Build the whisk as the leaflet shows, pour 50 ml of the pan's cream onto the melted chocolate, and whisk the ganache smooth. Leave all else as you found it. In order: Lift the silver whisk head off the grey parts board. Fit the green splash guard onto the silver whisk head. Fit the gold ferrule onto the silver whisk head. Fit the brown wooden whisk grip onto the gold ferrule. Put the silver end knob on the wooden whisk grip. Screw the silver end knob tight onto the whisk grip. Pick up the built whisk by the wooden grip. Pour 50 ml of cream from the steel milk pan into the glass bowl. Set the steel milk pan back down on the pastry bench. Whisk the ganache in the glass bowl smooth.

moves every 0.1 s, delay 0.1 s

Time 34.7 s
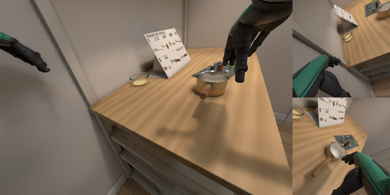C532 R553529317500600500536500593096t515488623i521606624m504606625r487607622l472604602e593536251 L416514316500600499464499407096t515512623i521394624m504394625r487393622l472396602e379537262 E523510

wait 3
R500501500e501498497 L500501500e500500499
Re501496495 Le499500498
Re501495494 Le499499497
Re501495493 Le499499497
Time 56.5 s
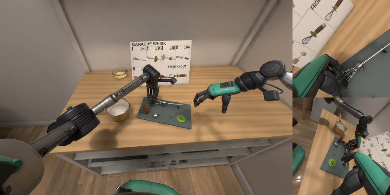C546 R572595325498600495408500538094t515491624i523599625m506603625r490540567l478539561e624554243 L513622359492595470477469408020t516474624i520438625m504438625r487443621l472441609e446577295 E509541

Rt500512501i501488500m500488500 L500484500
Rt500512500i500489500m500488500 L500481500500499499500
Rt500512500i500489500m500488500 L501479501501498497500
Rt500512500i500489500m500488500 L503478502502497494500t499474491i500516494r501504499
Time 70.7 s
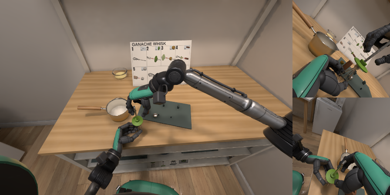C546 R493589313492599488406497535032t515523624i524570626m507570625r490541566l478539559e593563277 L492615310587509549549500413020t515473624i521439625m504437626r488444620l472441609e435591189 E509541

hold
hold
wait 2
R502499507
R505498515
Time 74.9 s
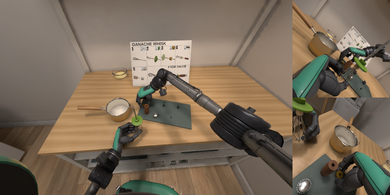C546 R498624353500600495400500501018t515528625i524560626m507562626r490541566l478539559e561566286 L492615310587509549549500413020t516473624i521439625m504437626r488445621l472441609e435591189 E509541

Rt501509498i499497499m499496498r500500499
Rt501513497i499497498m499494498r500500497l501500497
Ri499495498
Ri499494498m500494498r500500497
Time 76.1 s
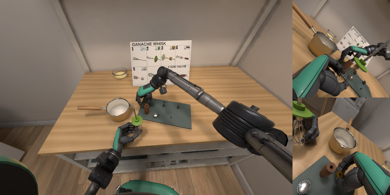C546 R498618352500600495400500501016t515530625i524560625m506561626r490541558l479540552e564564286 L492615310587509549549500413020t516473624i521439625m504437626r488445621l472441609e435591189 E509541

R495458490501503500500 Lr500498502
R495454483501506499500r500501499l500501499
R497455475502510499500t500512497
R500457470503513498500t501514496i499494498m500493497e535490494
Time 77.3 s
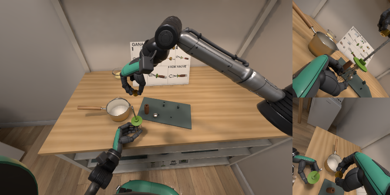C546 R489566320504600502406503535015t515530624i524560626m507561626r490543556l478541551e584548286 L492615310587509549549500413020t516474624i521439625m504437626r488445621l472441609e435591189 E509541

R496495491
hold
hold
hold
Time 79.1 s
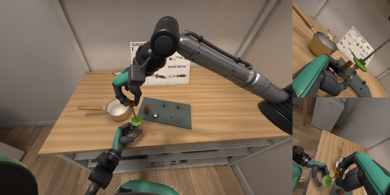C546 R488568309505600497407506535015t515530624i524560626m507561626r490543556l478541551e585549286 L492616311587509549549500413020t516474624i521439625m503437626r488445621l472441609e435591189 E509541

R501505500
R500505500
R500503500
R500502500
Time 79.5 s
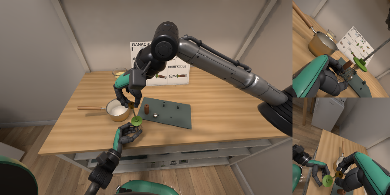C546 R488570309505600497407506535015t515530624i524560626m507561626r490543556l478541551e585550285 L492616311587509549549500413020t516474624i521439625m503437626r488445621l472441609e435591189 E509541

Rt502515495
hold
hold
R501503500t501513497m499493497
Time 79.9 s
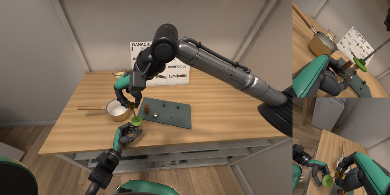C546 R488570309505600497407506535015t515530624i525560626m507561626r490543556l478541551e585550285 L492616311587509549549500413020t516474624i521439625m503437626r488445621l472441609e435591189 E509541

R501506500t501510497i498494498m500494497
R501511500
R501515500t501511497 Lt500473491m501515492r500497502
R502519501i499495498m499495498
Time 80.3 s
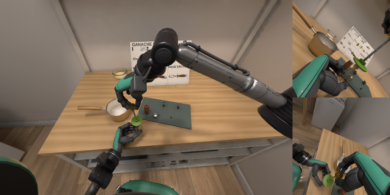C546 R489574309506600497407506535016t515529624i524560626m507561625r490543556l478541551e586552284 L492616311587509549549500413020t515474624i521439625m503437626r488445621l472441609e435591189 E509541

R502521501
R502523501
R502522501
R502519501
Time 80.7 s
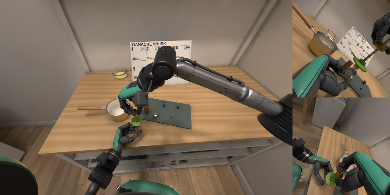C546 R489584309505600497407506535015t515530624i524560625m506561625r490543556l478541551e588557282 L492616311587509549549500413020t515474624i521439625m503437626r488445621l472441609e435591189 E509541

R502514500
R501507500
hold
hold
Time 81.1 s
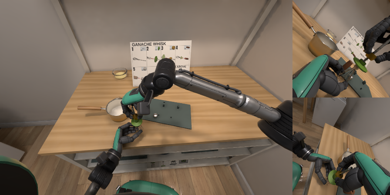C546 R490589310505600497407506535015t515530624i524560625m506561625r490543556l478541551e588559281 L492616311587509549549500413020t515474624i521439625m503437626r488445621l472441609e435591189 E509541

Rt500508498i499496499m500496499
Rt500503500i500499500m500499500
Rt500499500i500501500m500501500
Rt500499500i500501500
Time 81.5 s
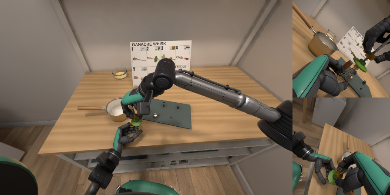C546 R490589310506600497407506535017t515529625i524561626m506562626r490543556l478541551e588559281 L492616311587509549549500413020t515474624i521439625m503437626r488445621l472441609e435591189 E509541

Rt500498500i500502500m500502500
Rt500498500i500502500m500502500
Rt500495500i500507500m500507500r500499501l500499501 Li499514495m501515491r500496502
Rt500491500i500511500m500511500r500499504l501498503
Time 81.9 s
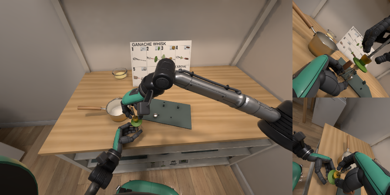C546 R490589310506600497407506535024t515526625i524565626m506565626r490542556l478541551e588559281 L492616311587509549549500413020t515474624i521439625m504437626r488445622l472441609e435591189 E509541

Rt500493500l501498505
Rr500499507
hold
Rr500499504l500500502
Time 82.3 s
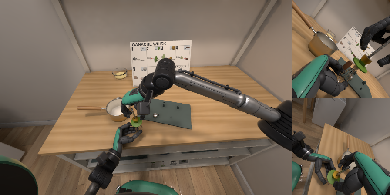C546 R490589310506600497407506535040t515519625i524574626m506575626r490541564l479539556e588559281 L492616311587509549549500413020t514474624i521439625m504436626r488444622l472441609e435591189 E509541

hold
Rr500500501l500500502
Rr500500501
Rl500500502
hold
R500500501
R503498507
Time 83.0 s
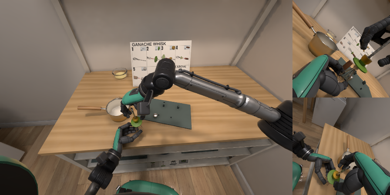C546 R490589310506600497407506535040t515519625i524574626m506575626r490540566l478539559e588559281 L492616311587509549549500413020t514474624i521439625m504436626r488444622l472441609e435591189 E509541

R505495514
R509494523
R511495530499498500500
R514501536499495502500 Lt503473491m501516491r500497501
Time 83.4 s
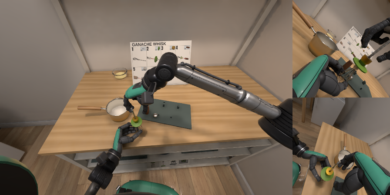C546 R493587319506600496406507534040t515519625i524574626m506575626r490540566l478539559e588557282 L492616311587509549549500413020t514474624i521439625m504436626r488444622l472441609e435591189 E509541

R515509540499492503500
R516517542499491504500
R514521540499490504500 Lr500499501
R510525530500492503500
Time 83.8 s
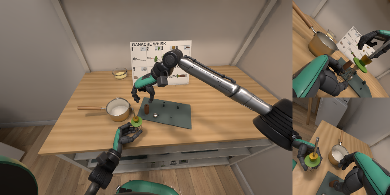C546 R500593337501600494402502521040t515519625i524574626m506575626r490540566l478539559e584560283 L492616311587509549549500413020t514474624i521439625m504437626r488444621l472441609e435591189 E509541

R506528518500495502500
R503525508e497507499
R501519502501499500500e500505498 Lm501516491r500497502
R501510500e501503498
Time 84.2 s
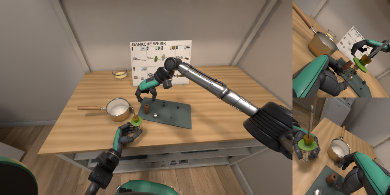C546 R501603342499600494401500516040t515519625i524574626m506575626r490540566l478539559e582563282 L492615310587509549549500413020t515474624i521439625m504437626r488445621l472441609e435591189 E509541

hold
hold
hold
R500503500
R500508499
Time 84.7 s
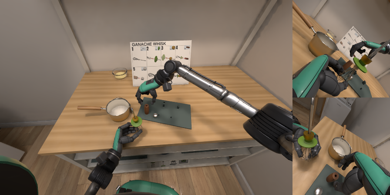C546 R502604342499600495401500516040t515519625i524574626m506575626r490540566l478539559e582563282 L492616310587509549549500413020t515474624i521439625m505437626r488444622l472441609e435591189 E509541

R500512499
R500514499
R500515499
R500515500
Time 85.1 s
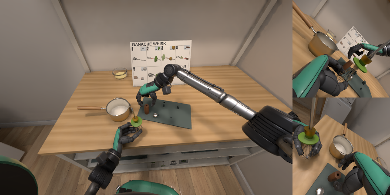C546 R502610341500600495401500516040t515519625i524574626m506575626r490540566l478539559e581566281 L492616311587509549549500413020t515474624i521439625m505437626r488444622l472441609e435591189 E509541

R500515500
R500514500
R500511500
R500508500
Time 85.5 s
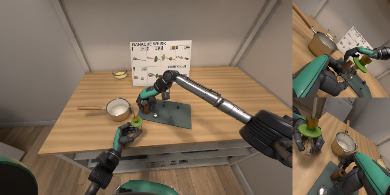C546 R502616342500600495401500516040t515519625i524574626m506575626r490540566l478539559e580568280 L492616310587509549549500413020t515474624i521439625m505437626r488444622l472441609e435591189 E509541

R500505500
hold
hold
Lt504473491
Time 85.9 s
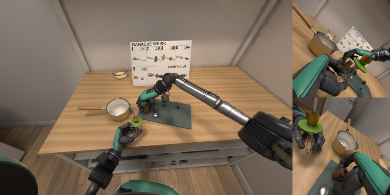C546 R502618342500600495401500516040t515519625i524574626m506575626r490540566l478539559e580569280 L492616310587509549549500413020t515474624i521439625m505437626r488444622l472441609e435591189 E509541

Rt500504500i500496500m500496500
Rt500506500i500494500m500494500
Ri500494500m500494500
Rt500505500i499493500m500494500
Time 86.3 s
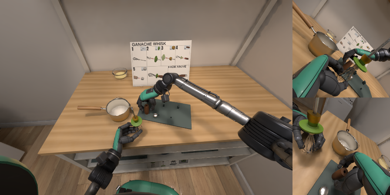C546 R502618342500600495401500516030t515524625i524569626m506569626r490540566l478539559e580569280 L492616310587509549549500413020t516474624i521439625m505437626r488445622l472441609e435591189 E509541

Rt500505500i500493500m500494500
Rt500505500i500493500m501494500
Rt500505500i500493500m501494500
Rt500504499i499497499m500497499
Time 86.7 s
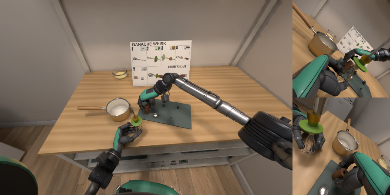C546 R502618342499600495401500516021t515527625i524562626m507564627r490540566l478539559e580569280 L492616311587509549549500413020t516474624i521439625m505437626r488445622l472441609e435591189 E509541

Rt501510497i499495498m499495497r500500498l501500498
Rt501516495i498494497m499493496r500500497
Ri499493497l501501497
Rt501516496i498491497m500492497r500500497
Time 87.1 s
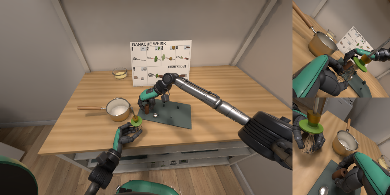C546 R502618342500600495401500516019t515529624i524562626m506564625r490540563l479539557e580569280 L492616310587509549549500413020t516474624i521439625m505437626r488445622l472441609e435591189 E509541

Rr500500497l500500498
Rt502515496r500500497l500500498
hold
R500498499r500500497l500501498
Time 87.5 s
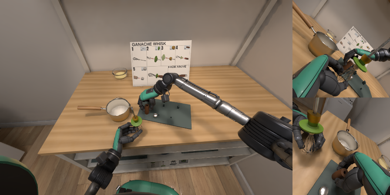C546 R502618342500600495401500516019t515528624i524562625m506563625r490540560l479540555e580569280 L492616310587509549549500413020t516474624i521439625m505437626r488445622l472441609e435591189 E509541

R500493499
R500485499r500501497l500501498 Lt502473491i499513496
R499473497500501500500
R497463493500503500500
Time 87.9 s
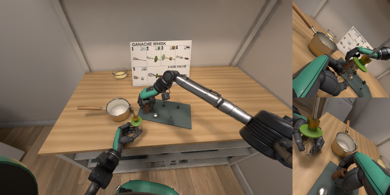C546 R501612341499600495401500517019t515528624i524562625m506563625r491541557l478541552e582567280 L492616310587509549549500413020t516474624i521439625m505437626r488445622l472441609e435591189 E509541

R495455489500504500500r499501499l500501499e511483504 L500499500499500501500
R494451486499505500500e510480504 L500499500498500502500
R493448485499505500500e508480505 L500499499498500503500
R493448485499505500500r500502499e505480505 L500498499497500503500
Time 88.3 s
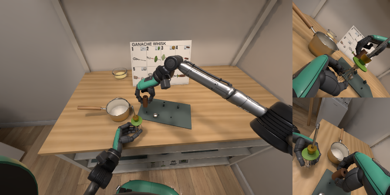C546 R499591335499600495403500524019t515528624i524562625m506563625r490542556l478542551e586559282 L492615310586512549549499413020t516473624i521439625m505437626r488445622l472441609e433591189 E509541

R493449485499506500500e503480505 L500499500497500504500
R493448485499506501500e501478506 L500498501497500504500
R493452484499505500500 L500499500497500504500
R493458483500504500500 L500499500497500504500
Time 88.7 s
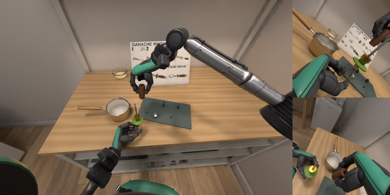C546 R496569329498600494405500532019t515528624i524562625m506563625r490543556l478542551e587550285 L492615310585520548549498413020t516473624i520439625m505437626r488445622l472441609e429590191 E509541

R493470484 L500498500497500503500
R494483486499501500500 L500498500498500502500
R497492492499501500500 L500499500499500501500
hold
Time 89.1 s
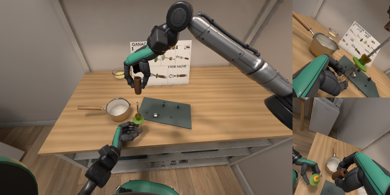C546 R493560323498600494406500535019t515528624i524562625m506563625r490543556l478542551e586546286 L492615310585524547550497413020t516473624i520439625m505437626r488445622l472441609e426590192 E509541

hold
hold
R500500494499500500500
R499500487498500500500
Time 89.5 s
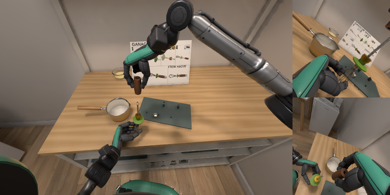C546 R493560322498600493406500535019t515528624i524562625m506563625r490543556l478542551e587546285 L492615310585524547549497413020t516473624i520439625m505437626r488445622l472441609e426590192 E509541

R499500483498500499500
R500501481497500499500
R500502485
R500503491
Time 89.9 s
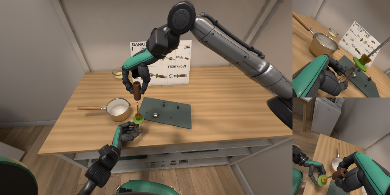C546 R493560315498600490406502535019t515528624i524562625m506563625r490543556l478542551e588547285 L492615310585524547549497413020t516473624i521439625m505437626r488445622l472441609e426590192 E509541

hold
hold
hold
R500500499
R500501499
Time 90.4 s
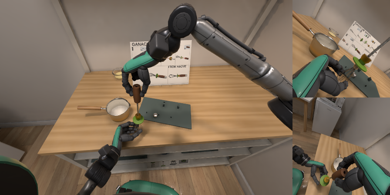C546 R493561314498599490406502535019t515528624i524562625m506563625r490543556l478542551e588547284 L492615310585524547550497413020t516473624i520439625m505437626r488445622l472441609e426590192 E509541

R500503500
R500504500
R500505499
R500505499
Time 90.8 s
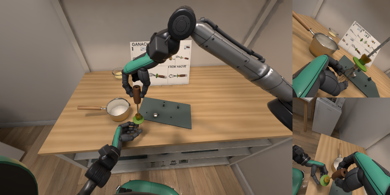C546 R493562313498599490406502535019t515528624i524562625m506563625r490543556l478542551e589548284 L492615310585524547550497413020t516473624i520439625m505437626r488445622l472441609e426590192 E509541

R500504500
R500502500
R500501500
hold
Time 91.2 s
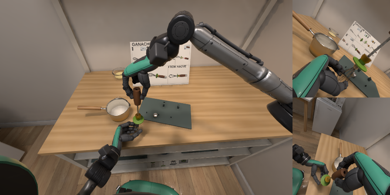C546 R493564313498599490406502535019t515528624i524562625m506563625r490543556l478542551e589549284 L492615310585524547550497413020t516473624i520439625m505437626r488445622l472441609e426590192 E509541

Lt501473490m499516490
hold
hold
R500502499
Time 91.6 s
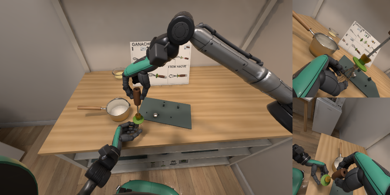C546 R493564313498599490406502535019t515528624i524562625m506563625r490543556l478542551e589549284 L492615310585524547549497413021t516473624i520439625m502436626r488445622l472441609e426590192 E509541

R500505499
R500510499
R499514499
R499518499 Lt500474491
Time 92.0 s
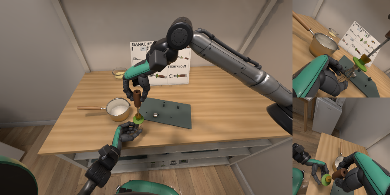C546 R493568313498599490406502535019t515528624i524562625m506563625r490543556l478542551e590551283 L492615310585524547549497413021t515473624i520439625m502436626r487445622l472441609e426590192 E509541

R500520499
R500522498e504507496
R500521498
R500517499
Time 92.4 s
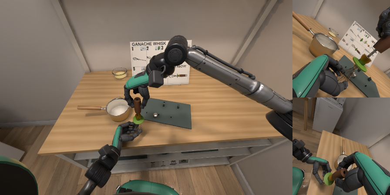C546 R493577312499599490406502535019t515528624i524562625m506563625r490543556l478542551e591554281 L492615310585524547550497413021t515473624i520439625m502436626r487445622l472441609e426590192 E509541

R500513499
hold
R500501500
hold
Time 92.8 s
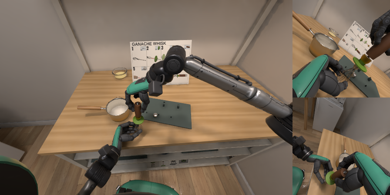C546 R493581312498599490406502535019t515528624i524562625m506563625r490543556l478542551e591556280 L492615310585524547549497413021t515473624i520439625m502436626r487445622l472441609e426590192 E509541

R500500500
Rt501512497i499494499m500495499
Rt500504499i500498499m500498499
Rt500499500i500501500m500500499
Rt500498500m500501500
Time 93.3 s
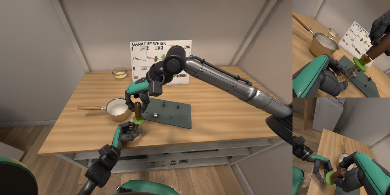C546 R493581312498599490406502535020t515528625i524563626m506564626r490543556l478542551e591556280 L492615310585524547550497413021t515473624i520439625m502436626r487445622l472441609e426590192 E509541

Rt500498500i500502500m500502500
Rt500498500i500502500m500502500
Rt500495500i500507500m500506500r500499501l500499501
Rt500493500i500510500m500509500r500499502l500500503
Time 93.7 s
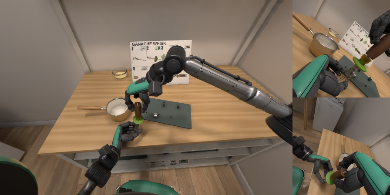C546 R493581312499599490406502535025t515525625i524565626m506567626r490543556l478542551e591556280 L492615310585524547550497413021t515473624i520439625m502436626r487445622l472441609e426590192 E509541

Rt500495500m500507500r500498506l500499504
Rr500499504l501498506
Rr500499507l501498504
Rr500499505l500500502
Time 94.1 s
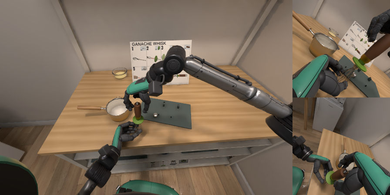C546 R493581312499599490406502535040t515520625i524575626m506574626r490541561l478540557e591556280 L492615310585524547550497413021t515473624i520439625m502436626r487445622l472441609e426590192 E509541

Rr500499503l500500502
Rr500500502
Rr500500501
Rl501499501
hold
R500499501 Lt499474491m502518490
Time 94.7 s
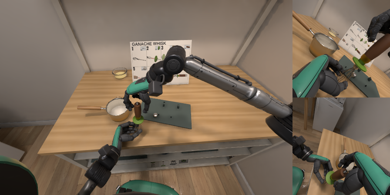C546 R493581312499599490406502535040t515519625i524575626m506574626r490540566l479539560e591556280 L492615310585524547550497413021t515473624i520439625m502436626r487445622l472441609e426590192 E509541

R502497505
R504494511
R506491517
R509490521
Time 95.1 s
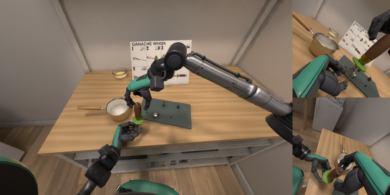C546 R495579317498599490406502535040t515519625i524575626m506574626r490540566l479539560e591555281 L492615310585524547550497413021t514473624i520439625m502436626r487445622l472441609e426590192 E509541

R512497522
R514506521500499500500
R518519519501499500500
R521531517502499500500
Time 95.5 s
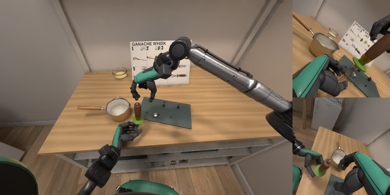C546 R501581326499600490406502534040t515519625i524575626m506575626r490540566l479539560e592556280 L492615310585524547550497413021t514473624i520439625m502436626r487445622l472441609e426590191 E509541

R522537515503499500500
R522539514
R520539512502499500500
R517538510502499500500e506510490
